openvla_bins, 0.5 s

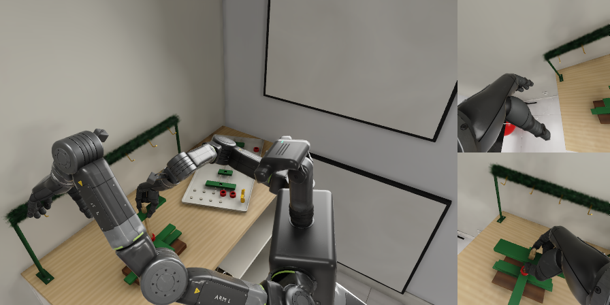R -277 195 1069, -21 94 26, -82 -31 48, 14, tips 16 26 124, 16 65 125, 7 45 63, -10 43 56, -22 42 51. L -387 138 770, 2 82 58, 98 11 -18, 96, tips 15 12 123, 21 -106 124, 4 -106 125, -13 -107 122, -28 -104 102. Base. Camera 1031, -2 -81 -58

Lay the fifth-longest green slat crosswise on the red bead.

129 182 167 128 128 128 1 128 128 128 128 128 128 128 128 128 128 128 128 128 128 128 128 128 128 128 128 128 255 128 128 128 128 128 128 128 128 128 128 128 128 128 128 128 128 128 128
